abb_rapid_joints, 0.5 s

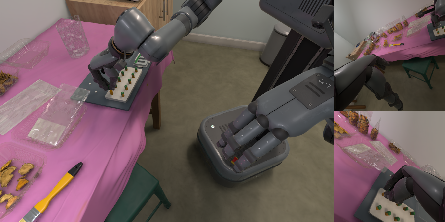R joints 42 15 -39 81 1 -96 78, 662 -101 796, 1 -1 -100, 81 -59 1, 2, tips 17 37 123, 24 55 125, 6 56 125, -13 41 63. L joints 10 19 3 144 19 -115 17, 449 274 935, 0 0 -100, -100 0 0, 96, tips 17 13 122, 29 -106 123, 6 -107 125, -18 -107 121. Torso joints 557. Camera 652 367 1206, -24 -58 -78, -93 37 1
T_ROB_R: MoveAbsJ [41.8,14.8,-39.2,80.8,0.8,-95.6,78.1], vmax, fine, tool0;
T_ROB_R: g_MoveTo 2.0;
T_ROB_R: Set_thumb [16.8,36.6,123.5];
T_ROB_R: Set_index [24.2,54.7,124.7];
T_ROB_R: Set_middle [5.6,55.6,124.9];
T_ROB_R: Set_ring [-13.3,41.0,62.5];
T_ROB_L: MoveAbsJ [10.4,19.3,2.9,143.8,18.8,-115.3,17.2], vmax, fine, tool0;
T_ROB_L: g_MoveTo 96.0;
T_ROB_L: Set_thumb [16.9,12.7,121.9];
T_ROB_L: Set_index [29.1,-106.0,123.5];
T_ROB_L: Set_middle [5.6,-106.9,124.6];
T_ROB_L: Set_ring [-18.0,-107.0,121.0];
Set_torso [556.6];

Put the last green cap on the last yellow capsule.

T_ROB_R: MoveAbsJ [41.6,14.5,-39.4,80.7,0.7,-95.6,78.2], vmax, fine, tool0;
T_ROB_R: g_MoveTo 0.0;
T_ROB_R: Set_thumb [17.4,39.2,122.9];
T_ROB_R: Set_index [24.2,52.9,125.0];
T_ROB_R: Set_middle [5.6,54.3,124.3];
T_ROB_R: Set_ring [-13.2,41.1,62.5];
